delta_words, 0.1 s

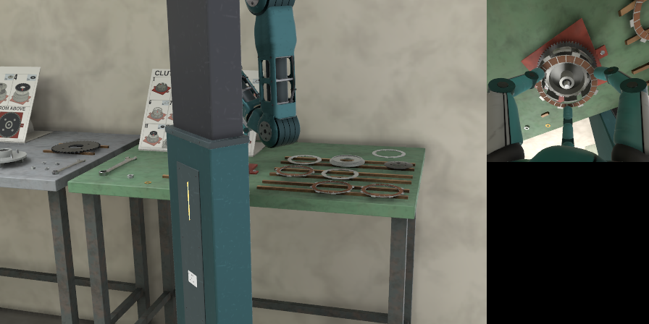R -65 470 1929, 0 100 0, 21 0 -98, 91, tips 0 -51 152, 48 28 153, -48 27 153. Base. Camera 1404, -1 26 96, 100 3 0

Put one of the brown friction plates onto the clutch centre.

R down 11 close 15t500511499i483490498m517490498 B500500500
